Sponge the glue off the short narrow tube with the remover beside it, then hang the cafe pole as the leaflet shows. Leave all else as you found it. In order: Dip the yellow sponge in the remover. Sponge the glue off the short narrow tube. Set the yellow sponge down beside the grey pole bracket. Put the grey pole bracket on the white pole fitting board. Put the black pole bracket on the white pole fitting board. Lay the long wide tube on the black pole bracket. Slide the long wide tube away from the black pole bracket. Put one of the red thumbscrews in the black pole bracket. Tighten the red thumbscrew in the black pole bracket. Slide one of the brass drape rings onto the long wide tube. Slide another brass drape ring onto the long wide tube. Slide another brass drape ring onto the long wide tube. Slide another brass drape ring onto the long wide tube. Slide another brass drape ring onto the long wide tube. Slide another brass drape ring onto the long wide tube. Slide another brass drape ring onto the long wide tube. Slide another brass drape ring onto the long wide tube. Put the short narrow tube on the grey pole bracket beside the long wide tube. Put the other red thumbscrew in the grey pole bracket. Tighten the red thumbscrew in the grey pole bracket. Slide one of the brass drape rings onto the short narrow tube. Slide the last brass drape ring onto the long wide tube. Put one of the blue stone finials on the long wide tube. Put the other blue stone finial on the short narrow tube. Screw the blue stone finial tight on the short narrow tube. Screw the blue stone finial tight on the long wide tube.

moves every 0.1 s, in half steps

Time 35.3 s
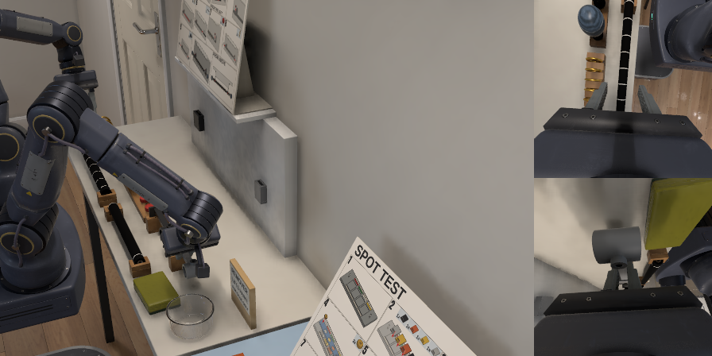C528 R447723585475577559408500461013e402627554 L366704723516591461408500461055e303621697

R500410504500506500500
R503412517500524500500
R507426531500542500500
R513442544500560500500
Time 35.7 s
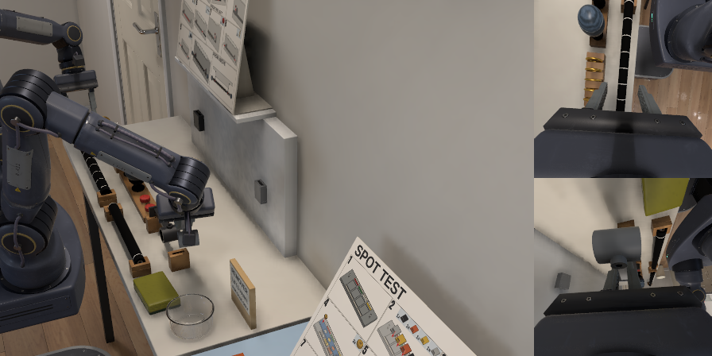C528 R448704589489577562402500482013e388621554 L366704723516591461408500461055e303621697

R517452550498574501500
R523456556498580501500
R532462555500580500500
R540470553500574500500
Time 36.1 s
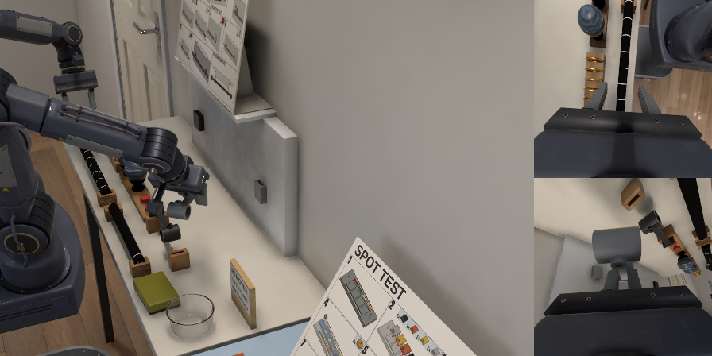C528 R454696601524578558408500539013e371619554 L366704723516591461408500461055e303621697

R546476551500568500500
R550482549500560500500
R545486542500550500500
R543488539500546500500
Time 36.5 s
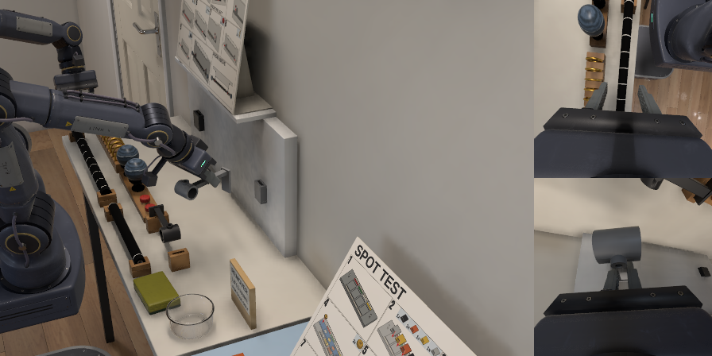C528 R463693610543579544429500570013e371619553 L366704723516591461408500461055e303621697

R541490536500544500500
R542490537500542500500
R542490537500542500500
R541494531500534500500
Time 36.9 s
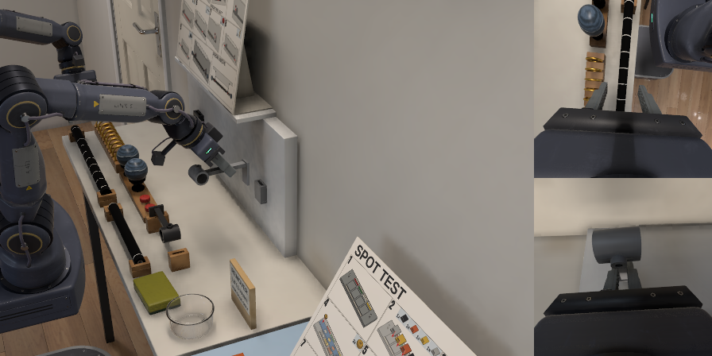C528 R473691620555579527457500590013e383620555 L366704723516591461408500461055e303621697

R534498521502518499500
R529502513502508499500
R524504509
R515504505
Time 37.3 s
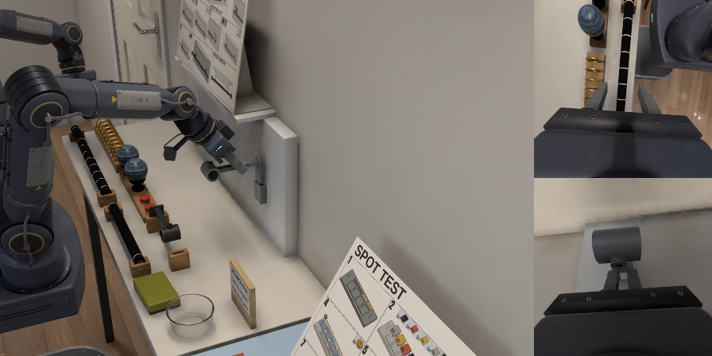C528 R480692623557579524462500592013e391621558 L366704723516591461408500461055e303621697

hold
hold
hold
hold
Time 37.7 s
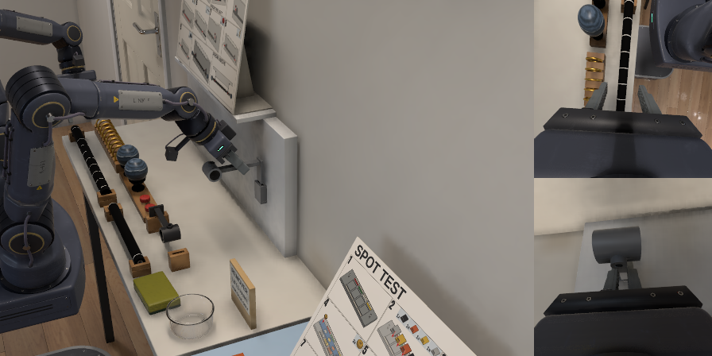C528 R480692623557579524462500592013e392621558 L366704723516591461408500461055e303621697

hold
R498498497
hold
hold
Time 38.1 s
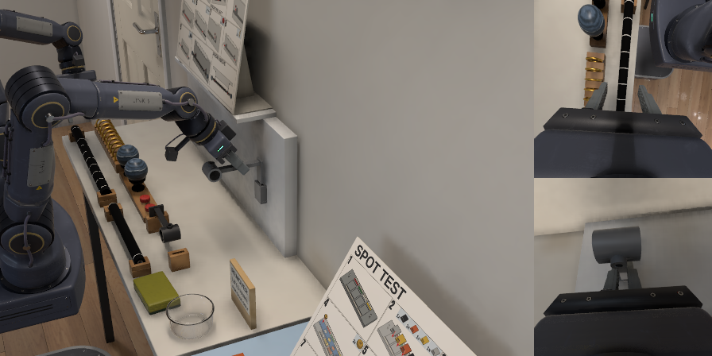C528 R480692623557579524462500592013e392621558 L366704723516591461408500461055e303621697

hold
hold
R497502499
R497506499499500498500
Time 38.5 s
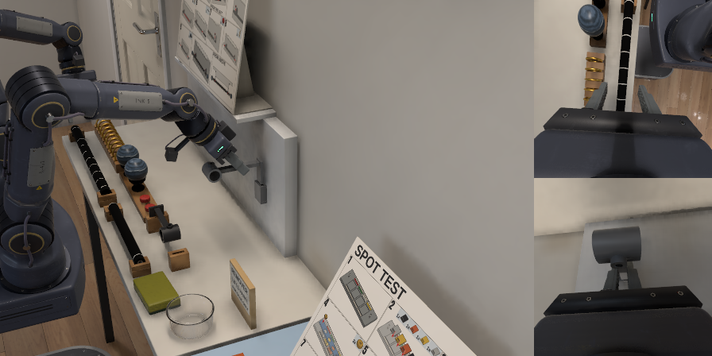C528 R480692623557579524462500592013e392621558 L366704723516591461408500461055e303621697

R497508499
R499508498
R499510498
R496510498499500503500
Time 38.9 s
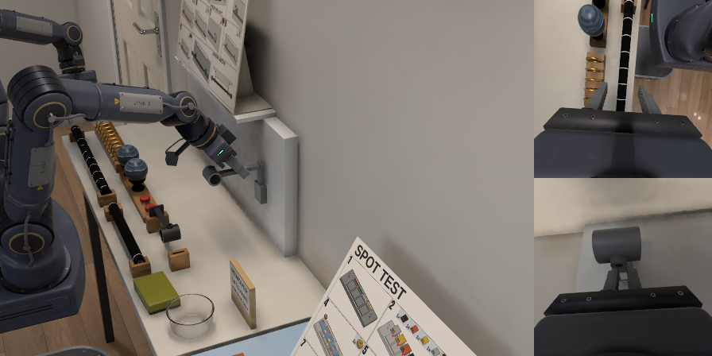C528 R480695623558578524462500592013e392621559 L366704723516591461408500461055e303621697

R496510498
R496510498
R496510498
R496508498
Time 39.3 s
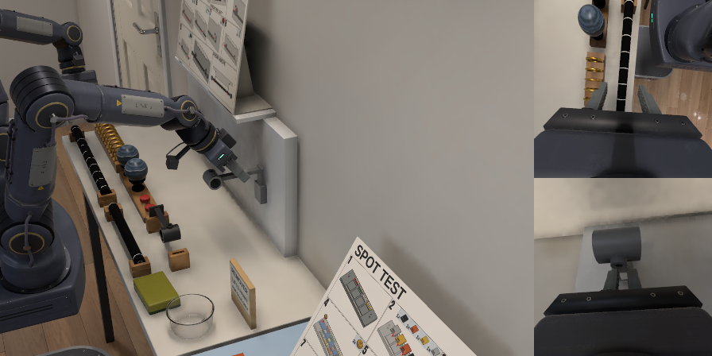C528 R480697623558578524461500592013e393621559 L366704724516591461408500461055e303621697

R497508499
R497510499
R496510498
R496508498
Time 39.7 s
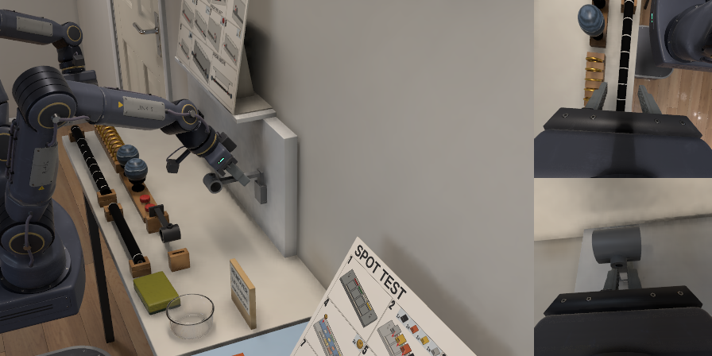C528 R480699623558578524461500592013e394622559 L366704723516591461408500461055e303621697

R496508498
R496510498
R496510498
R497508499
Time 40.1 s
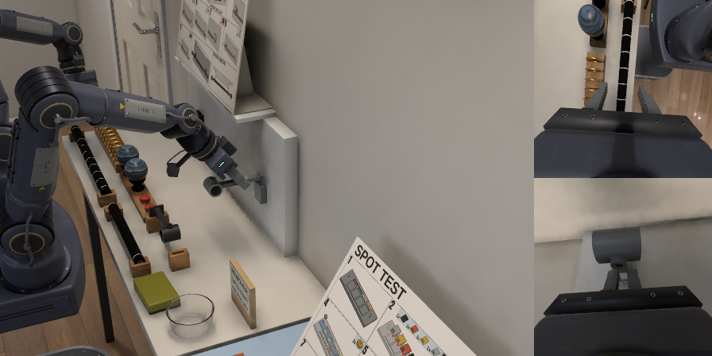C528 R480702623557578524461500592013e395622560 L366704724516591461408500461055e303621697

R497508499
R496510498
R498510497
R496508498
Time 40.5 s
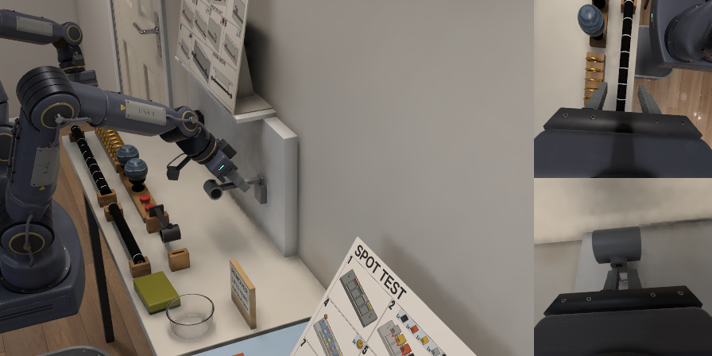C528 R480703623558578524461500592013e396622560 L366704723516591461408500461055e303621697

hold
R499498498500500500500
R499498498499500503500
hold
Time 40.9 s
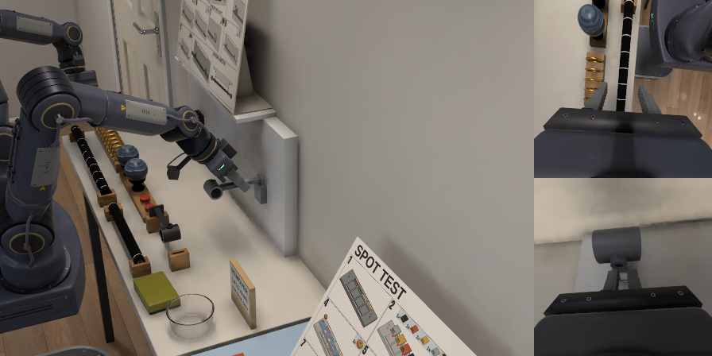C528 R480703623557578524461500592013e396622560 L366704723516591461408500461055e303621697

R497500499500500500500
hold
hold
R499500498498500501523
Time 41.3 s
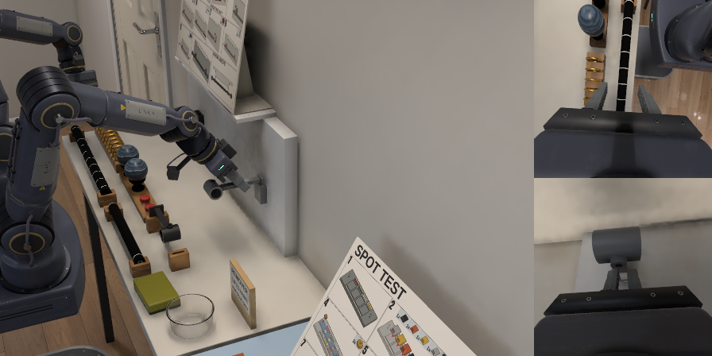C528 R480703623558578524461500592013e396622560 L366704723516591461408500461055e303621697

hold
hold
hold
R497498499
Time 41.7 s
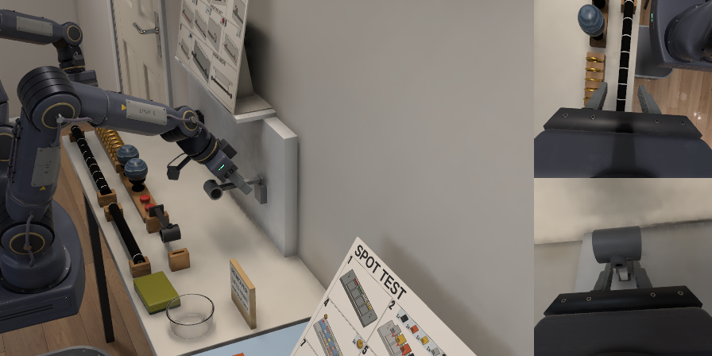C528 R480703623558578523461501592036e396622560 L366704723516591461408500461055e303621697

hold
R496498498
R490488495
R480474491
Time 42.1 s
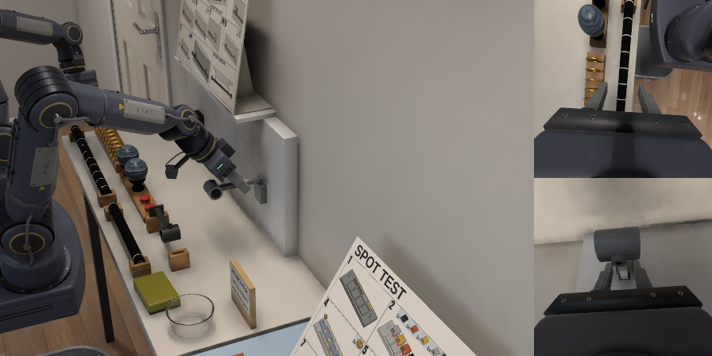C528 R479702622558578523461501592036e395622560 L366704723516591461408500461055e303621697

R463456486501496502500
R444442483501488502500
R433454487500472500500
R431480498500454500500
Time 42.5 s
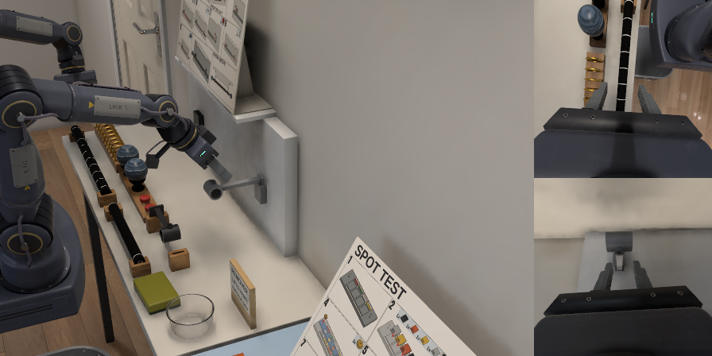C528 R467692620553579532448500586036e381619555 L366704723516591461408500461055e303621697

R434496504501446502500
R437502504501444502500
R436504502502442499500
R434512504502436499504e483504485
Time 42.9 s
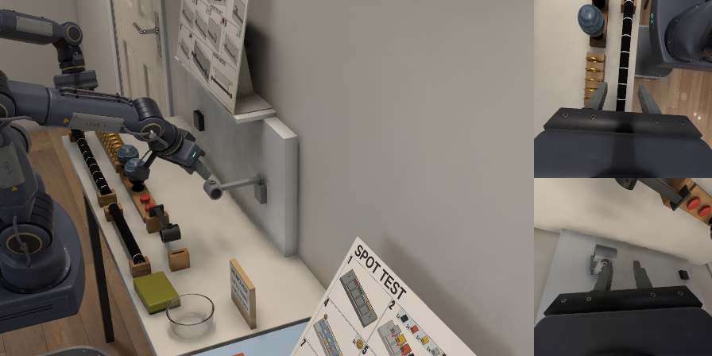C528 R453693620536578551418500557036e370619553 L366704723516591461408500461055e303621697

R430526501503428501500
R432542497503420501500
R443560488501418502500
R449570487500418500500
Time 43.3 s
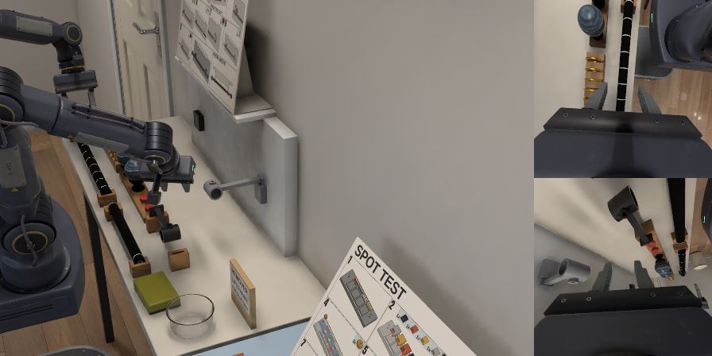C528 R440703619501578563400499503040e375619553 L366704723516591461408500461055e303621697

R457570484502424499500
R464560484502436499500
R474542488500456500500
R484524493500474500500
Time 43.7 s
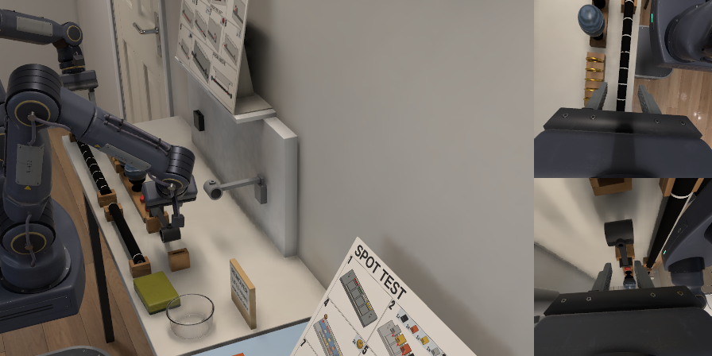C528 R433715617476577559407499463040e390620559 L366704723516591461408500461055e303621697

R493508497
hold
hold
R495510508
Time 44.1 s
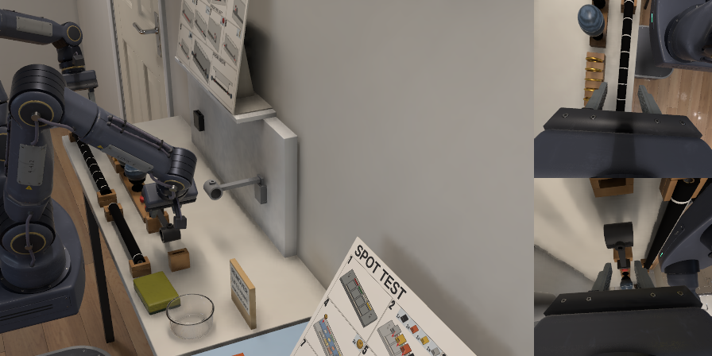C528 R433715617475577558408499461040e392621559 L366704723516591461408500461055e303621697

R492522517
R488536526
R484542531
R485538528
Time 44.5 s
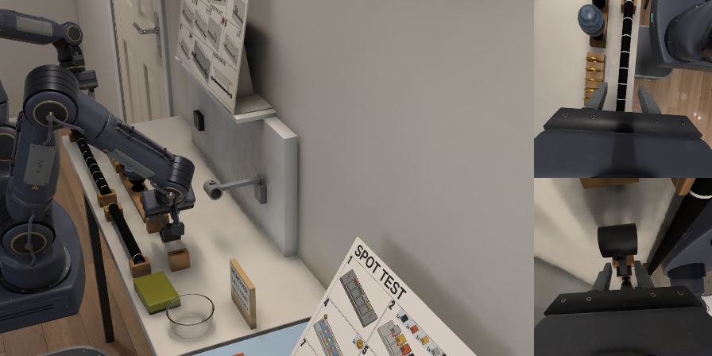C528 R431722622475577558408499461040e397622561 L366704723516591461408500461055e303621697

R489528521
R495514510
hold
hold
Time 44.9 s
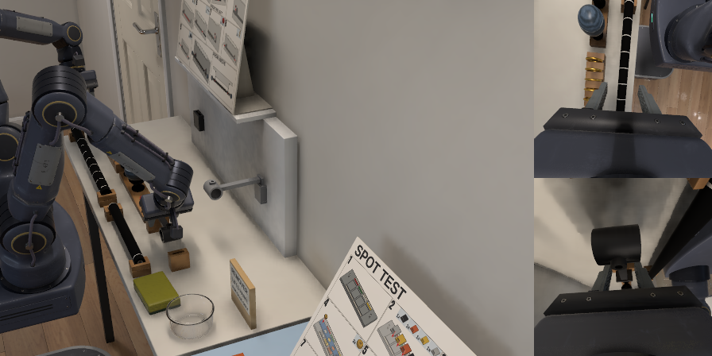C528 R429726625475577558408499461040e400623563 L366704723516591461408500461055e303621697

R499498498502500499460
hold
hold
hold
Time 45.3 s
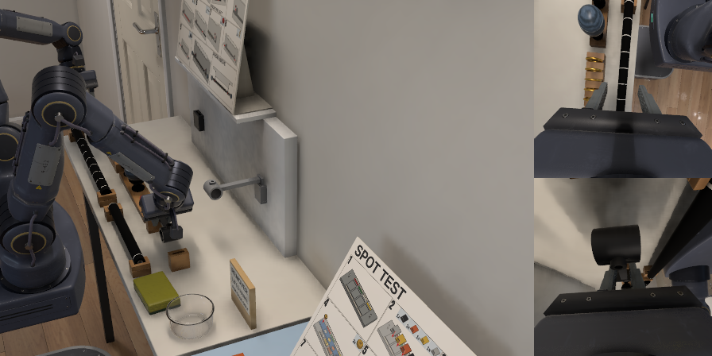C528 R429726625475577559408500461022e400623563 L366704723516591461408500461055e303621697

hold
hold
hold
hold
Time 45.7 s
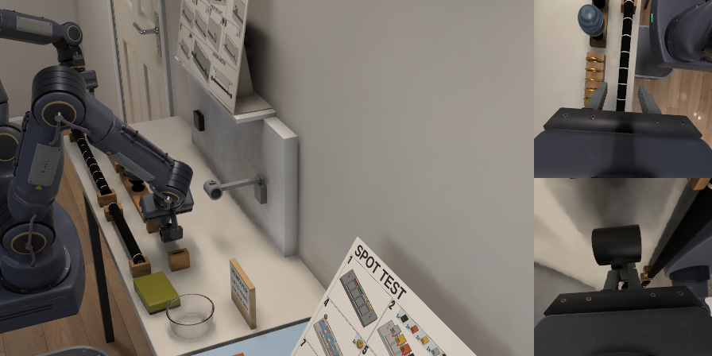C528 R430726625475577559408500461013e400623563 L366704723516591461408500461055e303621697

R499484498
R497462499
R498430501500502500500
R496410509500504500500
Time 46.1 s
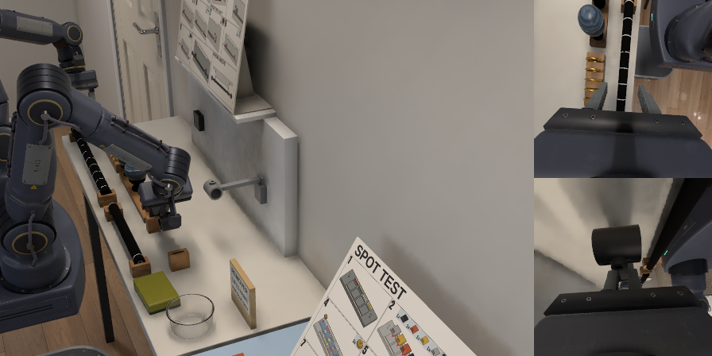C528 R430716625476577559407500462013e394621561 L366704723516591461408500461055e303621697

R492416533500514500500
R488436560500528500500
R484454592500542500500
R482464610500552500500
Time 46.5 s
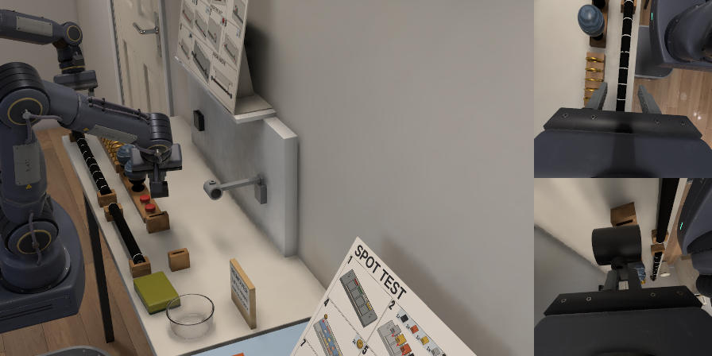C528 R427704640490578562401499485013e383619558 L366704723516591461408500461055e303621697

R482470608500552500500
R483472598500548500500
R485476589500544500500e506492536
R489476589500544500500e505488553
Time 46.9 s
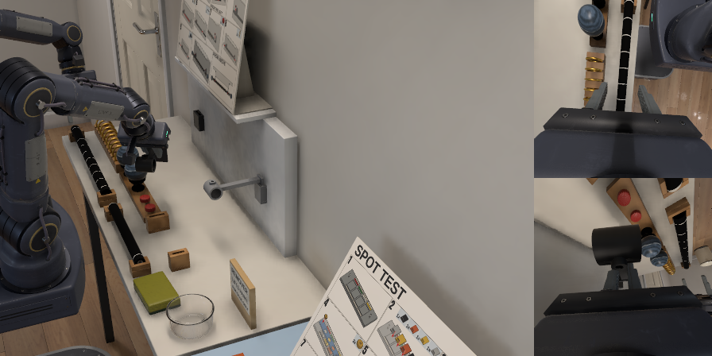C528 R424699658509578562401499515013e384618561 L366704723516591461408500461055e303621697

R491478591500544500500e500488568
R496480592502544499500e494488584
R501482600503548501500e481488609
R509482612501552502500e464494635
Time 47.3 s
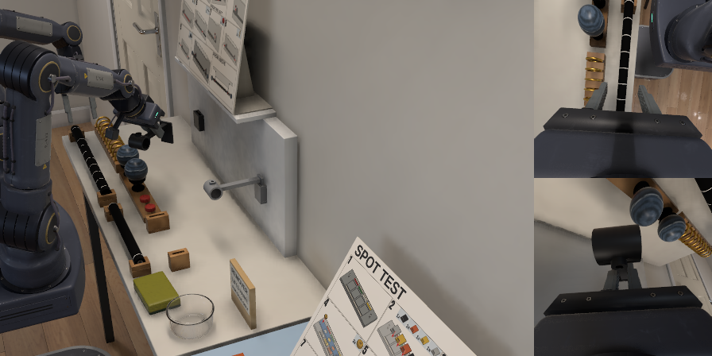C528 R424694682531578554414499551013e383616580 L366704723516591461408500461055e303621697

R516486620500554500500e454508653
R521486624499556498500
R523486624500556500500
R520488619502554499500
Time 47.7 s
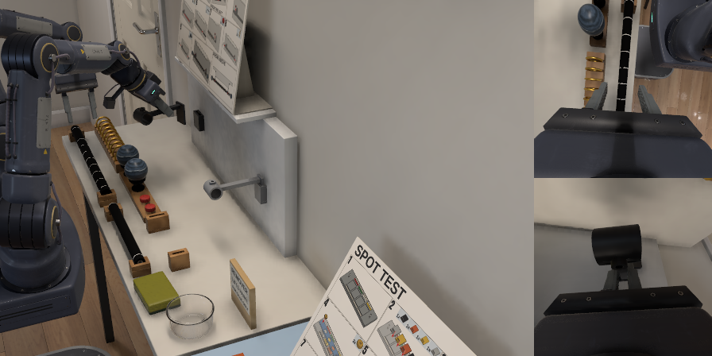C528 R427692706548579538437500578013e373621614 L366704724516591461408500461055e303621697

R517490600502546499500
R515494580502536499500
R520498551501522502500
R525502529501510502500
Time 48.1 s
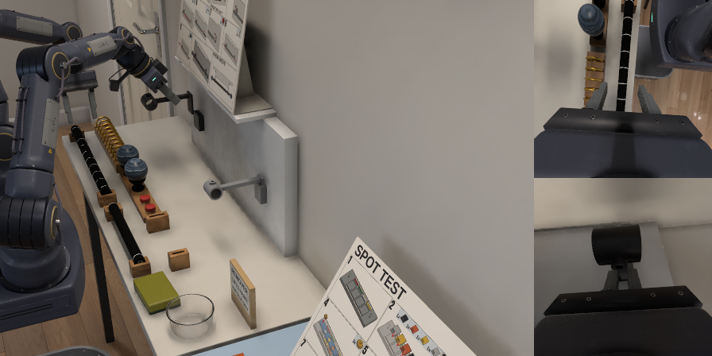C528 R432691725557579524461500592013e371635636 L366704724516591461408500461055e303621697

R526504515
R522504510
R514502503
hold
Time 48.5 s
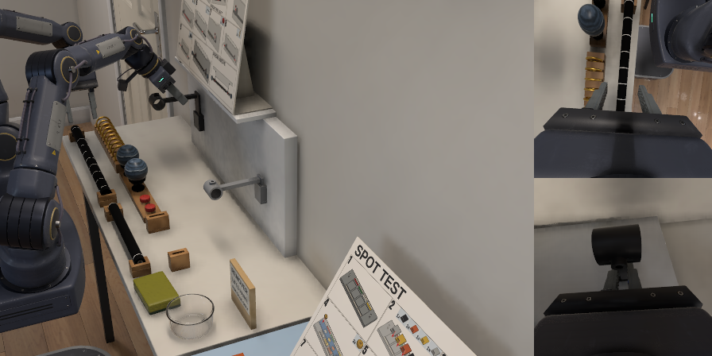C528 R436692727557579524461500592013e375638640 L366704724516591461408500461055e303621697

hold
hold
hold
R499498498
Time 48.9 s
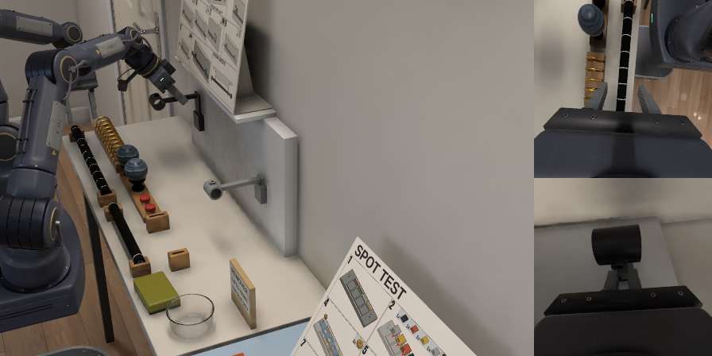C528 R436692727557579524461500592013e375638640 L366704724516591461408500461055e303621697

R499500498
R498502497501500497500
R500504496
R498506497
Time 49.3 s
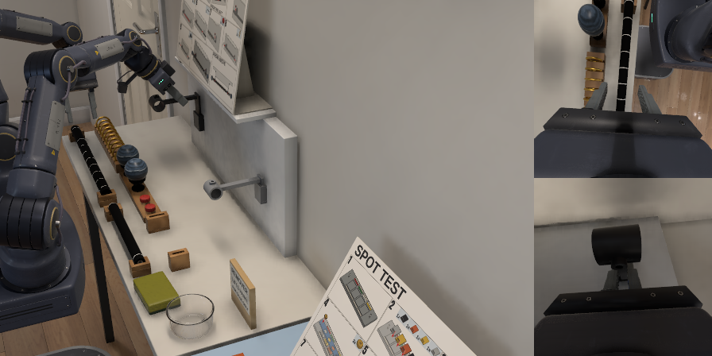C528 R436693727558578524461500592013e374638640 L366704724516591461408500461055e303621697

R501508497
R499512498
R499510498
R499508498
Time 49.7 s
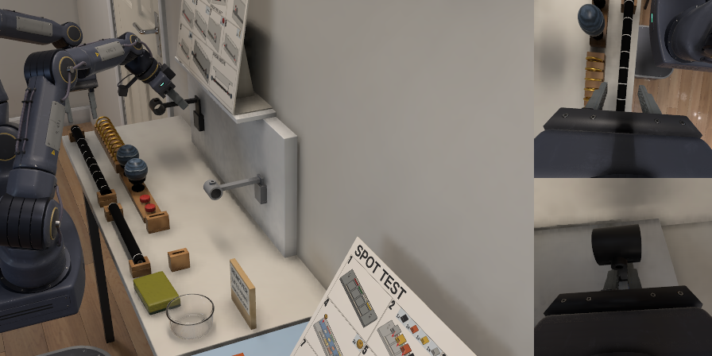C528 R436696727558578524461500592013e374638640 L366704724516591461408500461055e303621697

R499508498
R499508498
R499508498
R499508498
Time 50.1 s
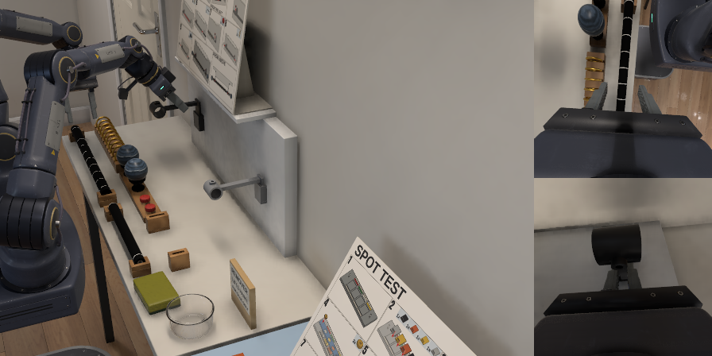C528 R436698727558578524461500592013e374639641 L366704724516591461408500461055e303621697

R499508498
R499508498
R499510498
R499510498
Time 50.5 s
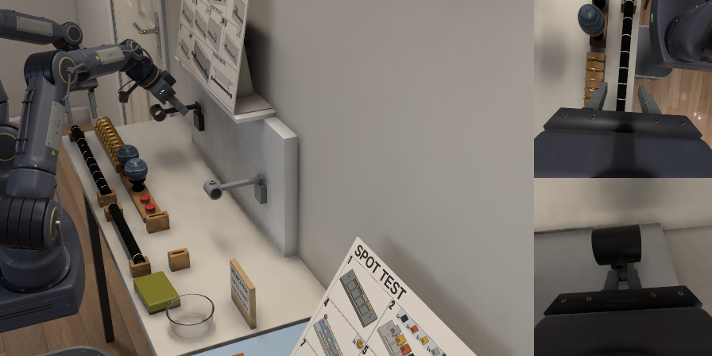C528 R436700727558578524461500592013e374639641 L366704724516591461408500461055e303621697

R499508498
R499508498
R499510498
R499510498
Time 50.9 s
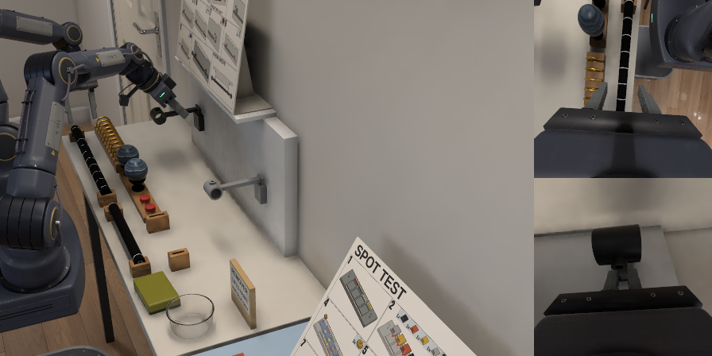C528 R436702727558578524462500592013e374640641 L366704724516591461408500461055e303621697

R499508498
R499508498
R500510500
R499498498
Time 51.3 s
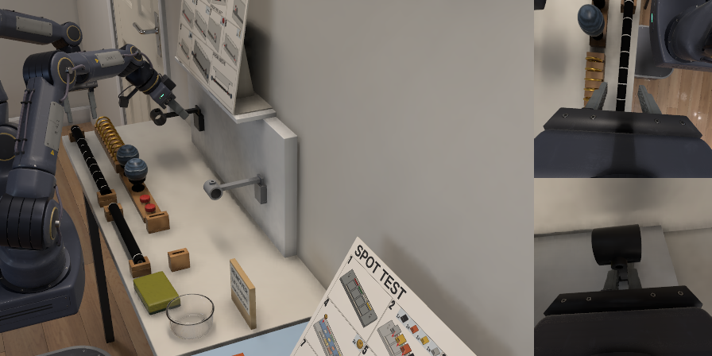C528 R436703727558578524461500592013e373640642 L366704723516591461408500461055e303621697

hold
hold
hold
hold
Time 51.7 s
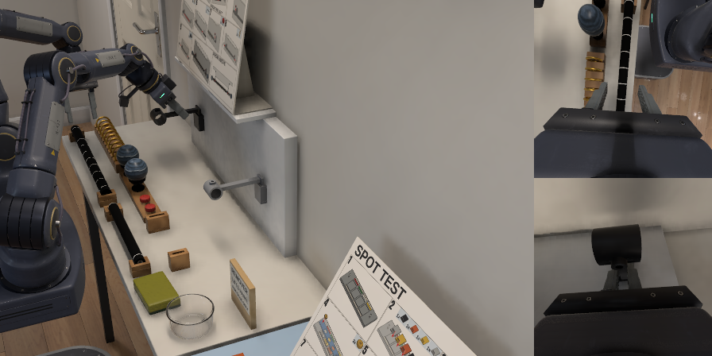C528 R436703727558578524462500592013e373640641 L366704724516591461408500461055e303621697

hold
R500500500501500502523 L501510494
R499498498 L501524490
R490486495 L502540487
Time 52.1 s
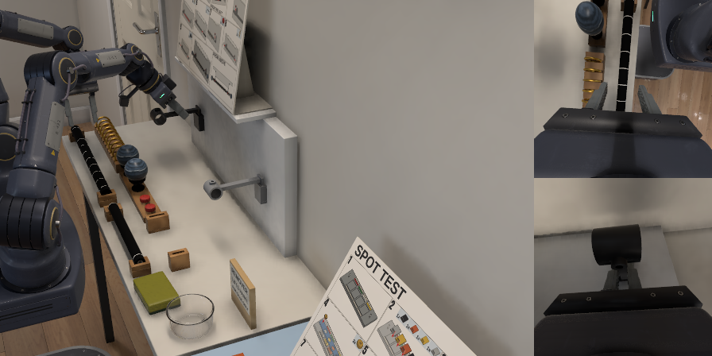C528 R436703727557578524462500592013e374640641 L366708723516591461408500461055e304621697

R478470488 L505550485
R456446471498498501500 L504554483
R446432451496494500500 L501550483
R455444420492484503500 L502542485
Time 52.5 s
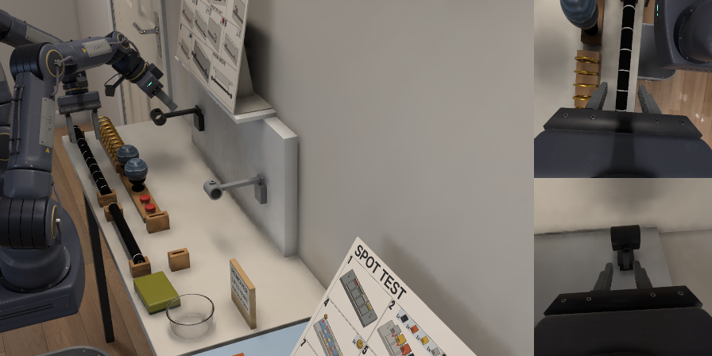C528 R427692719556579525458501591036e369633634 L367719720516591461408500461055e311620699

R466466389487474506500 L503530489
R471476370485468507500 L502516492
R470482365484466508500
R473482359484466508500
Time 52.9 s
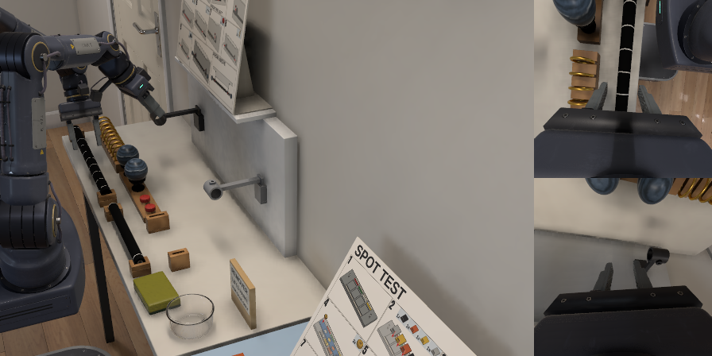C528 R421687692546584529438507578036e370618608 L367723719516591461408500461055e314619700

R481484356483466506500
R497490358483464506500
R512496361481464507500
R529500362482466509500
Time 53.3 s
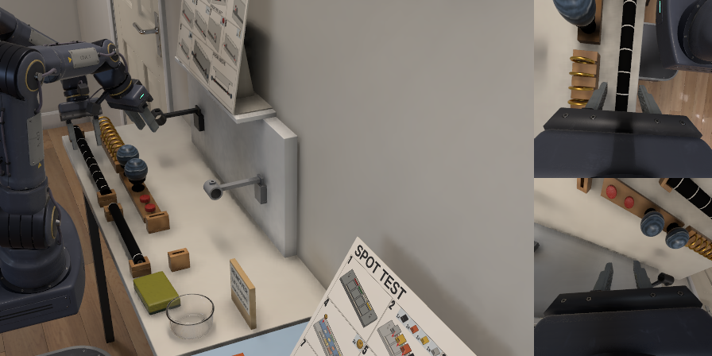C528 R421685663534589529419513557036e376615577 L367723719516591461408500461055e314619700

R544504362482466509500
R550506365483466506500
R551506369483466506500
R555506365483464506500
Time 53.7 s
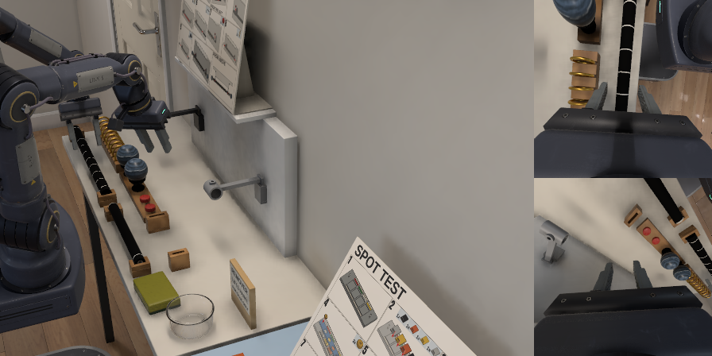C528 R432687635523594525407514533036e378619556 L367723719516591461408500461055e314619700

R554508367484466508500
R555506369483466506500
R555506369483466506500
R556508366481464507500
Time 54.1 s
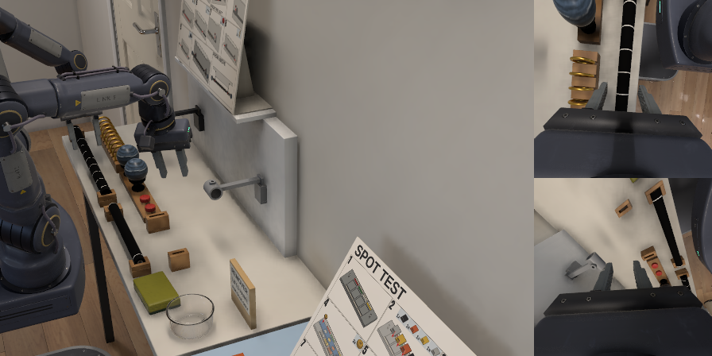C528 R444688607512598519401511506036e375621548 L367723719516591461408500461055e314619700

R556512366481464507514
R557516368481464507500
R557520372481462507500
R555522381482462504500e541484569
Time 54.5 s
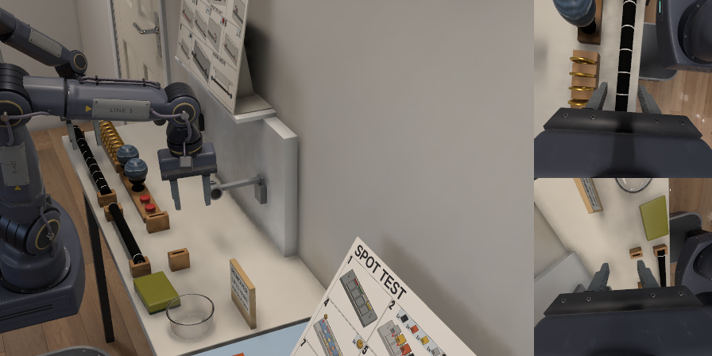C528 R456692580502600508403504477050e378619555 L367722719516591461408500461055e314619700

R552522394483466503500e547490572
R538516425486476504500
R523512450489484502500
R511504476
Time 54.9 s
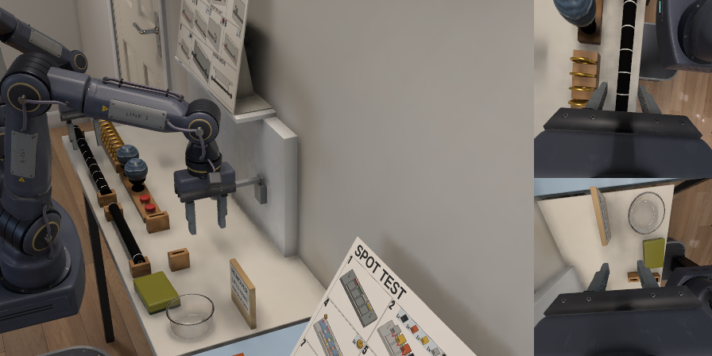C528 R463696565499600500408499461050e387618567 L368723719516591461408500461055e314619700

hold
hold
R499498498500500500500
hold
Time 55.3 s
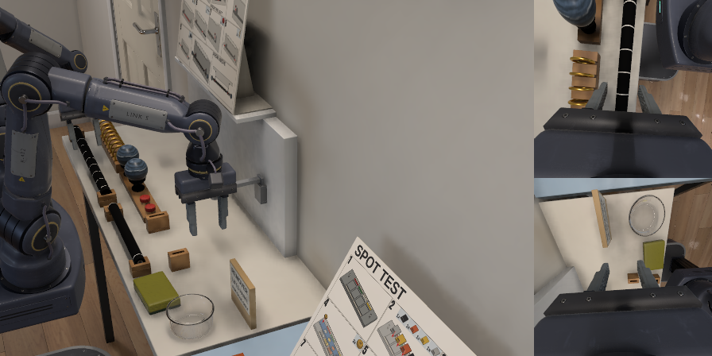C528 R463696565499600500408499461050e387618567 L367723719516591461408500461055e314619700

hold
R498498501
hold
hold
